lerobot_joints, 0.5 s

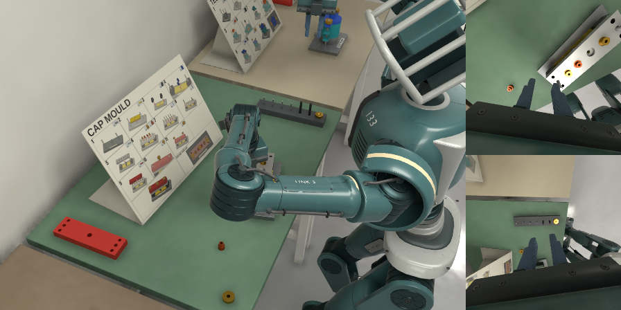R joints 128 73 -100 104 -72 112 -70, 379 -381 301, 0 0 -100, -97 -25 0, 24. L joints 108 38 -109 116 100 -77 29, 393 125 127, 1 -1 -100, -72 -70 0, 32. Torso joints 399. Base. Camera 61 967 1046, 29 -68 -68, -92 -40 1
{"right_j1.pos": 127.7, "right_j2.pos": 72.6, "right_j3.pos": -99.9, "right_j4.pos": 104.1, "right_j5.pos": -72.2, "right_j6.pos": 112.4, "right_j7.pos": -70.3, "right_grip.pos": 22, "left_j1.pos": 108.3, "left_j2.pos": 38.0, "left_j3.pos": -108.9, "left_j4.pos": 116.1, "left_j5.pos": 99.7, "left_j6.pos": -76.7, "left_j7.pos": 29.0, "left_grip.pos": 29, "t1.pos": 398.6, "forward.pos": 0.0, "left.pos": 0.0, "turn_left.pos": 0.0}

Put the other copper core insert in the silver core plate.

{"right_j1.pos": 127.7, "right_j2.pos": 72.6, "right_j3.pos": -100.0, "right_j4.pos": 104.1, "right_j5.pos": -72.2, "right_j6.pos": 112.3, "right_j7.pos": -70.3, "right_grip.pos": 22, "left_j1.pos": 105.4, "left_j2.pos": 57.2, "left_j3.pos": -116.3, "left_j4.pos": 118.3, "left_j5.pos": 91.1, "left_j6.pos": -74.2, "left_j7.pos": 13.4, "left_grip.pos": 29, "t1.pos": 399.0, "forward.pos": -0.2, "left.pos": -0.1, "turn_left.pos": 0.0}
